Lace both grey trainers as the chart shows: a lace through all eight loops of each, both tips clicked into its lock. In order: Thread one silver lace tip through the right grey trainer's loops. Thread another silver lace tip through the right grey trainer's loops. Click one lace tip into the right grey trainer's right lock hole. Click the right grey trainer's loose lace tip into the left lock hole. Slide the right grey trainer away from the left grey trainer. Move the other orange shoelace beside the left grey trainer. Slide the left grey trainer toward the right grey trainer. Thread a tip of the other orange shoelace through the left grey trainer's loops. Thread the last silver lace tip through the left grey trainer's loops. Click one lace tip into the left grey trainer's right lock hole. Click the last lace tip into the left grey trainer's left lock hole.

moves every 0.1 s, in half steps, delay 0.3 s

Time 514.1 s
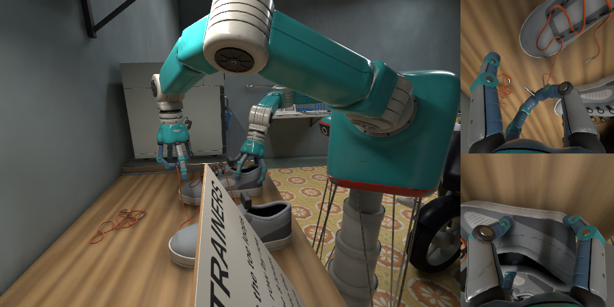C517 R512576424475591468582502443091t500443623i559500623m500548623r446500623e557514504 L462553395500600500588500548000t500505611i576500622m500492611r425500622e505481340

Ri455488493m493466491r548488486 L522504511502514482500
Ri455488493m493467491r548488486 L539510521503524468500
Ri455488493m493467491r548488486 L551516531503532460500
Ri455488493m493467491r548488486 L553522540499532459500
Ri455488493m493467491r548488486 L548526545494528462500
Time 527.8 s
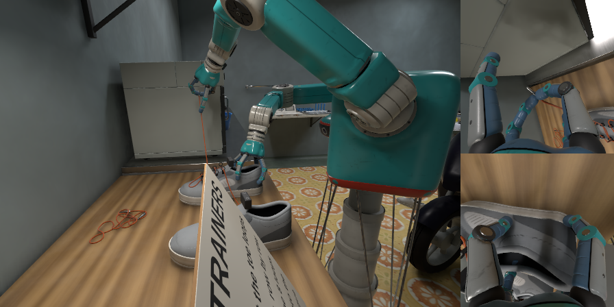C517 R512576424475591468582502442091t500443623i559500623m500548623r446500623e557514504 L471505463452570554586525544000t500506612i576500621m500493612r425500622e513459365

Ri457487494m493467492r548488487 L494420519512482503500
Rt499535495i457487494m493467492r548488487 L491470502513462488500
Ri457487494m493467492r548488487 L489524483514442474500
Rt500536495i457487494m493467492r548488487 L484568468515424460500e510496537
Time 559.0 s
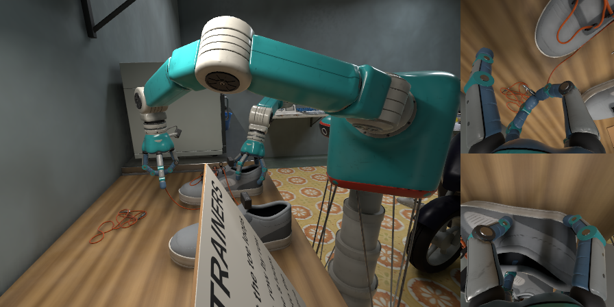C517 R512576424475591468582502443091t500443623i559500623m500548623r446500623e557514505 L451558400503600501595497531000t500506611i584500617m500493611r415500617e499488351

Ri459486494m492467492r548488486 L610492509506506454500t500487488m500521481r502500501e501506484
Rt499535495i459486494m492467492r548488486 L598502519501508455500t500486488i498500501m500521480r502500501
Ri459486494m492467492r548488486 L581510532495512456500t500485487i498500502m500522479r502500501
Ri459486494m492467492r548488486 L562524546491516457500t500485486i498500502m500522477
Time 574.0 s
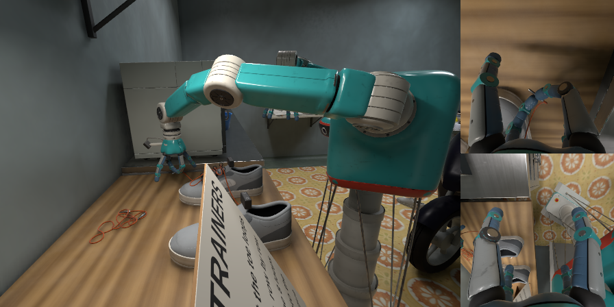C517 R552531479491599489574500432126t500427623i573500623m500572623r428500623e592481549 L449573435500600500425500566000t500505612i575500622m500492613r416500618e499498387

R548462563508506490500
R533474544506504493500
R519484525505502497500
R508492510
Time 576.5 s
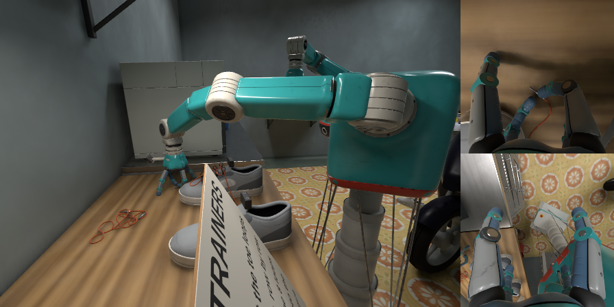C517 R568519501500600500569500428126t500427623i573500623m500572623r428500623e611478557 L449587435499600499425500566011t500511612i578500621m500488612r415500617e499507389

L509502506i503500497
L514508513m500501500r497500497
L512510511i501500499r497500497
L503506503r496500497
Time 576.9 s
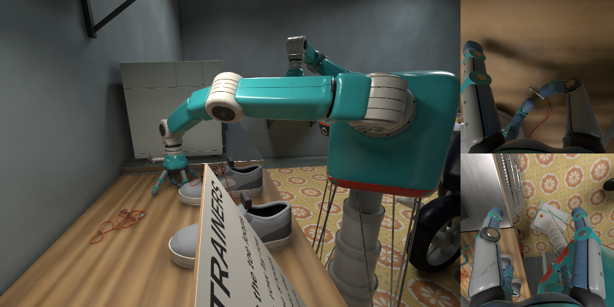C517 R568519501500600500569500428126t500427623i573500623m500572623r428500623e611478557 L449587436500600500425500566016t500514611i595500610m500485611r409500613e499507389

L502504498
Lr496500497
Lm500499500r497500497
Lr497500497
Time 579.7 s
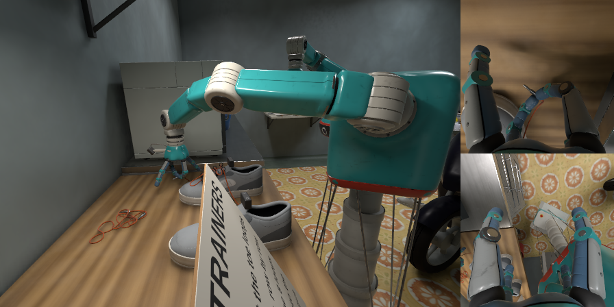C517 R567519501500600500569500428126t500427623i573500623m500572623r428500623e611478557 L451579437500600500425500566000t500506611i587500615m500493612r410500614e499502389

L513484497499516496500t500490491i498500502m500516486
L526470493497534493500i498500502m500517485r503500502
L543450489495558487500e504456482
L557436484494576482500t500488490i500500499m500518483r503500502
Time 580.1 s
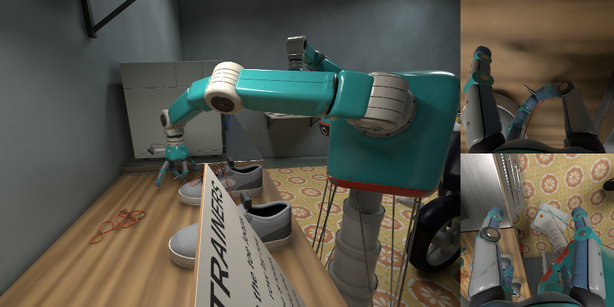C517 R568519501500600500569500428126t500427623i573500623m500572623r428500623e611478557 L452579437501600500427501568000t500506611i586500616m500493611r414500616e499502389

L565428483492584480500t500488489i502500498m500519482r503500501
L569426482492590478500i501500499m500520482r502500501
L569424484492590478500t500487489i496500502m500520481r502500501
L569424484492590478500t500487488m500521480
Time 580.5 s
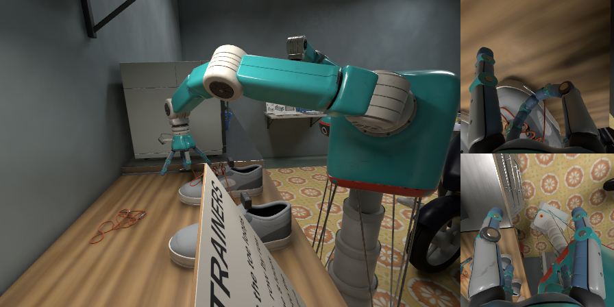C517 R568519501500600500569500428126t500427623i573500623m500572623r428500623e611477557 L462568435509599494465509593000t500506611i584500618m500493611r416500618e499494385

L569424484492592478500
L569426484492590478500t500486487i497500502m500522478r502500501e516456493
L568426486491588478500
L569426484491588478500t500485486i497500501m500523477r503500501
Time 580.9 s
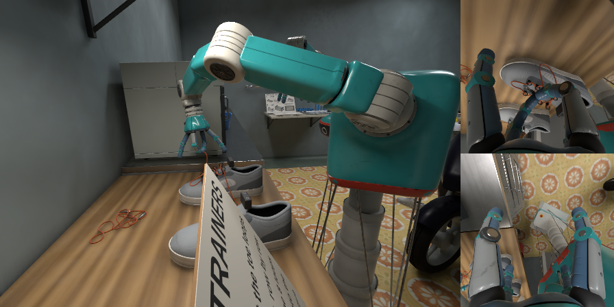C517 R568519501500600500569500428126t500427623i573500623m500572623r428500623e611478557 L476553431515597480533514593000t500506611i582500619m500493611r419500619e501484380

L569426484492588478500t500485485m500523475
L565432483490588481500
L556444487484582488500t500484484i499500501m500524474r502500501e521464507
L546462494476576499500i498500501m500525473e535452528
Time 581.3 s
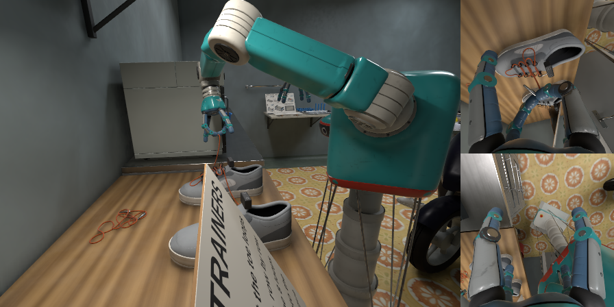C517 R568519501500600500569500428126t500427623i573500623m500572623r428500623e611478557 L492535427510593463589508544000t500506611i578500620m500493611r422500620e505473377

L531484500467566511500e544450550
L518502502464560523500e548458561
L512510503463558529500e538478559
L512510501463556529500t500483483r501500501e527494555
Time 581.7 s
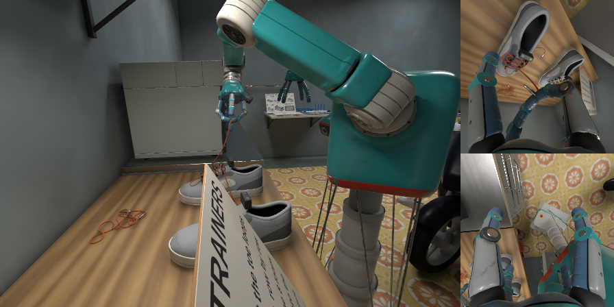C517 R568519500500600500569500428126t500427623i573500623m500572623r428500623e611478557 L501527424490586451599508494000t500506611i577500621m500494611r423500621e510466379

L512512501463556531500
L512512501463556531500
L512512501463556529500
L510510500464554527500
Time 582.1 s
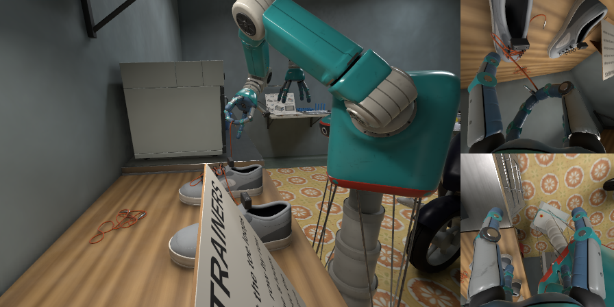C517 R568519501500600500569500428126t500427623i573500623m500572623r428500623e611478557 L502529425450565442584519449000t500506611i576500621m500494611r424500621e518460392

L511512498463556529500
L511514498465554529500
L509520498468548526500
L507530497475538521500
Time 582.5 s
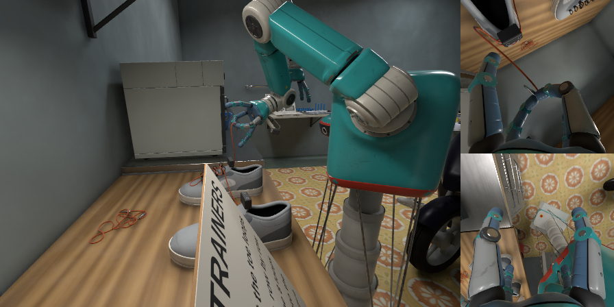C517 R568519501500600500569500428126t500427623i573500623m500572623r428500623e611478557 L504532425414531460546514412000t500506611i576500621m500494611r424500622e526461405

L502544498485524513500e484562535
L500548498493512505500e462570516
L498538498e472552508
L498522498
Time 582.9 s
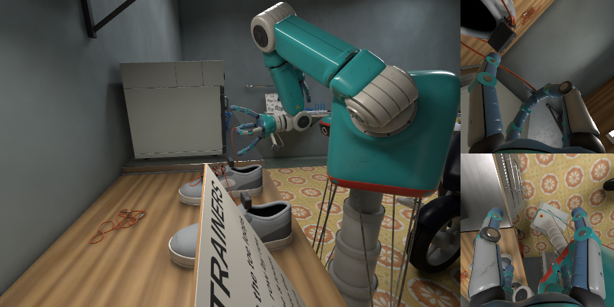C517 R568519501500600500569500428126t500427623i573500623m500572623r428500623e611478557 L504537425402512481519502402000t500506611i576500621m500494611r424500622e530465414

L502508500
L502500498500500500500
hold
hold
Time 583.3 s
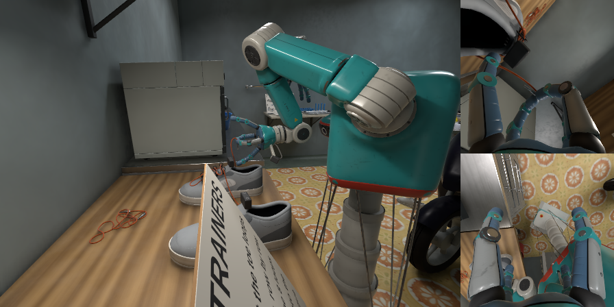C517 R568519501500600500569500428126t500427623i573500623m500572623r428500623e611478557 L504544426402510484516500401000t500506611i576500621m500494611r424500622e524476417

hold
hold
hold
hold
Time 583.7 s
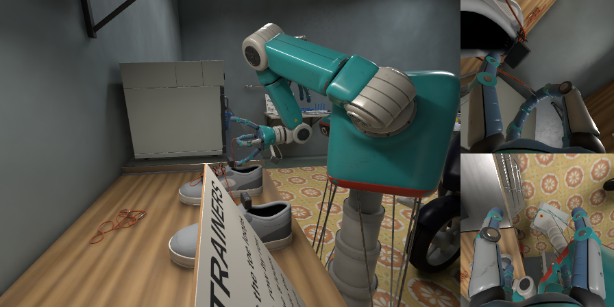C517 R568519501500600500569500428126t500427623i573500623m500572623r428500623e611478557 L504544425402511484516500401000t500506611i576500621m500494611r424500622e524476417

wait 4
L496502499
L490506498
L481510494e502502502
L475512493e498502500
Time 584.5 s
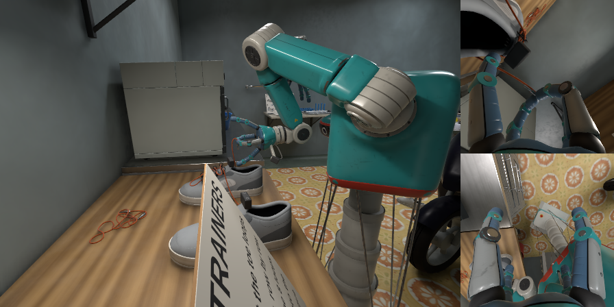C517 R568519501500600500569500428126t500427623i573500623m500572623r428500623e611478557 L504544425402511484516500401000t500506611i576500621m500494611r424500622e524476417

L475512493e493506496
L479512493500502500500
L485510495
L493504496500500500500
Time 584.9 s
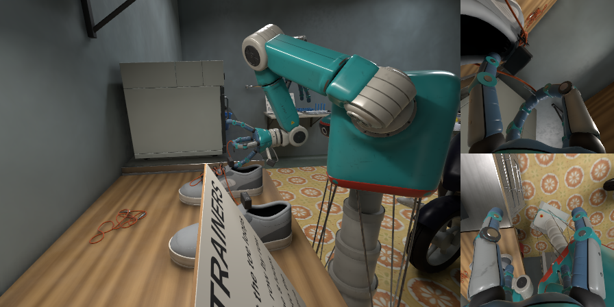C517 R568519501500600500569500428126t500427623i573500623m500572623r428500623e611478557 L500547425402510484516500401000t500506611i576500621m500494611r424500622e524477417

L498500500
hold
L500498498
hold
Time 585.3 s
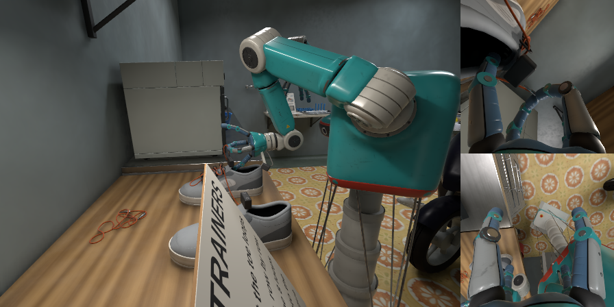C517 R568519501500600500569500428126t500427623i573500623m500572623r428500623e611478557 L496549424402511485515500401000t500506611i576500621m500494611r424500622e522478416

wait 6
L502496500
L504498501
L504500501
L502504498
L500506498
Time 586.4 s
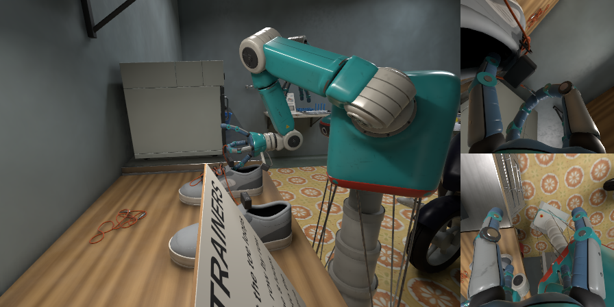C517 R568519501500600500569500428126t500427623i573500623m500572623r428500623e611478557 L496549424402511484516500401000t500506611i576500621m500494611r424500622e522478416

L500506498
L502504500
L504506501
L502504500
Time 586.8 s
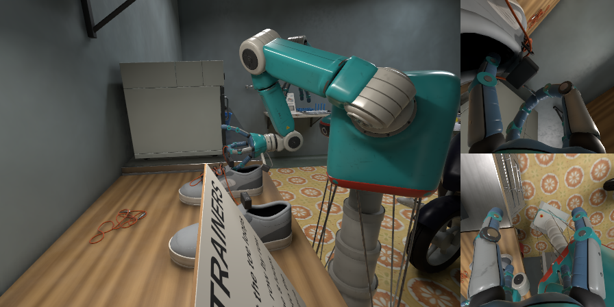C517 R568519501500600500569500428126t500427623i573500623m500572623r428500623e611478557 L496551424402511484516500401000t500506611i576500621m500494611r424500622e522479417

hold
hold
L502504500
L504508501
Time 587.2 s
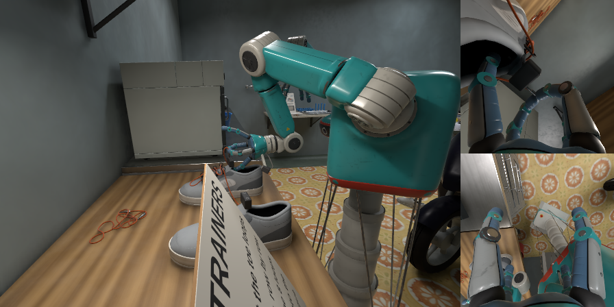C517 R568519500500600500569500428126t500427623i573500623m500572623r428500623e611478557 L497551424402510484516500401000t500506611i576500621m500494611r424500622e522480417

L504512501
L502512500
L502516500
L502520500
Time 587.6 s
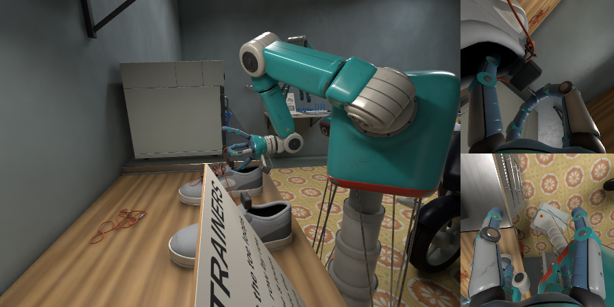C517 R568519500500600500569500428126t500427623i573500623m500572623r428500623e611478557 L497552424402510484516500401000t500506611i576500621m500494611r424500622e522482418

hold
hold
hold
hold
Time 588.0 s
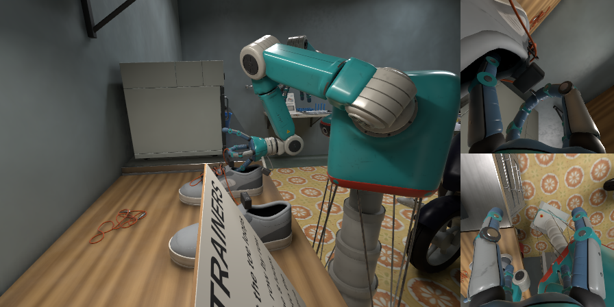C517 R568519500500600500569500428126t500427623i573500623m500572623r428500623e611478557 L497553424402509484516500401000t500506611i576500621m500494611r424500622e522483418

hold
L500504500
L500496500t500486488m500521481
L500494500t500495496m500508494
Lt500501500m500499500
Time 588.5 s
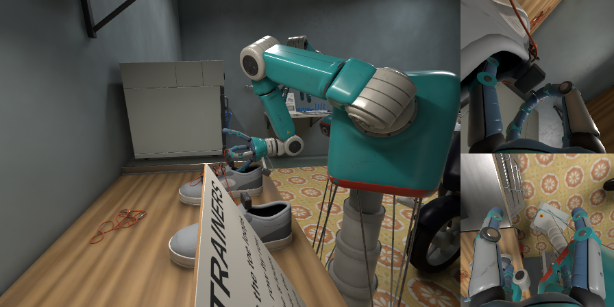C517 R568519500500600500569500428126t500427623i573500623m500572623r428500623e611478557 L497553424402509484516500401000t500506611i576500621m500493611r424500622e522483418

Lt500502500m500498500
Lt500504500m500496500
Lt500505500m500495500
Lt500505500i509500495m500495500r490500495
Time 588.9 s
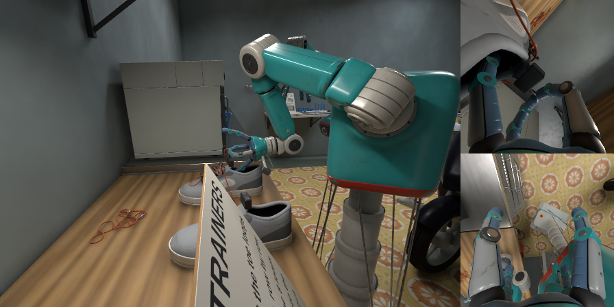C517 R568519501500600500569500428126t500427623i573500623m500572623r428500623e611478557 L497553424402510484516500401001t500507612i576500621m500493611r424500622e522482418

L502498498i514500492r488500494
Lt500501500r489500493
Li512500492r492500494
Li509500494r495500496
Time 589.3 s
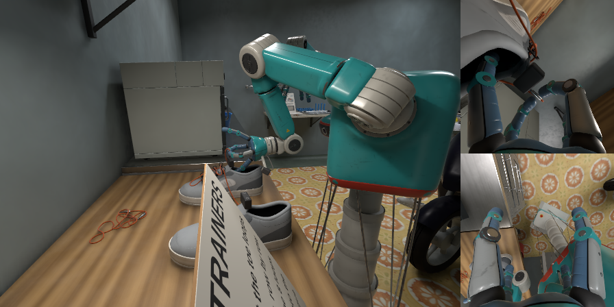C517 R568519501500600500569500428126t500427623i573500623m500572623r428500623e611478557 L497553424402510484516500401012t500513612i582500618m500488611r417500618e522482418

L506494501r494500496
L514490501
L522480503i501500499e497496495
L526468504r495500495e498488491
